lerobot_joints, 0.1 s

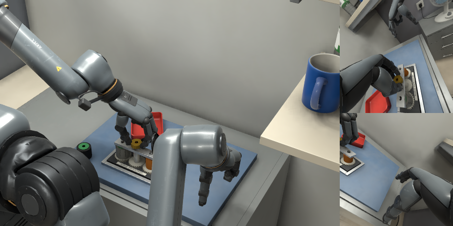R joints -13 31 6 141 25 -89 21, 435 -336 120, 0 0 -100, 100 -6 0, 96, tips 17 -13 122, 29 106 123, 6 107 125, -13 40 67. L joints 106 41 -115 112 69 -17 40, 496 -94 105, 0 0 -100, -35 94 0, 20, tips 17 -29 123, 25 -66 124, 6 -65 125, -14 -42 57. Torso joints 634. Camera -315 -601 885, 72 37 -59, 46 -89 1
{"right_j1.pos": -12.8, "right_j2.pos": 31.4, "right_j3.pos": 6.3, "right_j4.pos": 141.3, "right_j5.pos": 25.3, "right_j6.pos": -89.1, "right_j7.pos": 20.5, "right_grip.pos": 100, "right_thumb_x.pos": 16.8, "right_thumb_y.pos": -12.9, "right_thumb_z.pos": 121.8, "right_index_x.pos": 29.1, "right_index_y.pos": 106.0, "right_index_z.pos": 123.5, "right_middle_x.pos": 5.6, "right_middle_y.pos": 107.0, "right_middle_z.pos": 124.6, "right_ring_x.pos": -13.1, "right_ring_y.pos": 39.9, "right_ring_z.pos": 67.0, "left_j1.pos": 105.9, "left_j2.pos": 40.7, "left_j3.pos": -115.2, "left_j4.pos": 112.5, "left_j5.pos": 69.1, "left_j6.pos": -16.5, "left_j7.pos": 40.4, "left_grip.pos": 21, "left_thumb_x.pos": 16.7, "left_thumb_y.pos": -29.1, "left_thumb_z.pos": 122.8, "left_index_x.pos": 25.2, "left_index_y.pos": -65.9, "left_index_z.pos": 124.3, "left_middle_x.pos": 5.6, "left_middle_y.pos": -65.3, "left_middle_z.pos": 124.6, "left_ring_x.pos": -13.5, "left_ring_y.pos": -42.3, "left_ring_z.pos": 56.5, "t1.pos": 634.0}

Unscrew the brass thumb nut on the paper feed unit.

{"right_j1.pos": -13.0, "right_j2.pos": 31.4, "right_j3.pos": 6.4, "right_j4.pos": 141.3, "right_j5.pos": 25.2, "right_j6.pos": -88.9, "right_j7.pos": 20.5, "right_grip.pos": 100, "right_thumb_x.pos": 16.8, "right_thumb_y.pos": -12.7, "right_thumb_z.pos": 121.9, "right_index_x.pos": 29.1, "right_index_y.pos": 105.9, "right_index_z.pos": 123.5, "right_middle_x.pos": 5.6, "right_middle_y.pos": 107.0, "right_middle_z.pos": 124.6, "right_ring_x.pos": -12.9, "right_ring_y.pos": 39.9, "right_ring_z.pos": 66.9, "left_j1.pos": 96.1, "left_j2.pos": 42.9, "left_j3.pos": -106.9, "left_j4.pos": 115.7, "left_j5.pos": 48.1, "left_j6.pos": -34.2, "left_j7.pos": 67.8, "left_grip.pos": 5, "left_thumb_x.pos": 18.7, "left_thumb_y.pos": -42.5, "left_thumb_z.pos": 119.6, "left_index_x.pos": 24.4, "left_index_y.pos": -58.0, "left_index_z.pos": 122.2, "left_middle_x.pos": 5.6, "left_middle_y.pos": -57.4, "left_middle_z.pos": 122.0, "left_ring_x.pos": -13.3, "left_ring_y.pos": -41.6, "left_ring_z.pos": 56.9, "t1.pos": 634.8}
